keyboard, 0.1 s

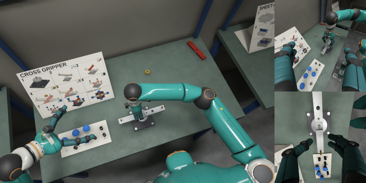R 3 956 323, 7 100 -1, 31 -3 -95, 41, tips 0 -29 146, 12 29 147, -12 29 146. L -212 705 193, 57 48 66, 75 2 -66, 126, tips 0 75 145, 12 -74 147, -12 -74 147. Base. Camera 1108, 1 91 41, 100 -1 0

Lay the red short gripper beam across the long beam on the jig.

B 1 -2 0.0
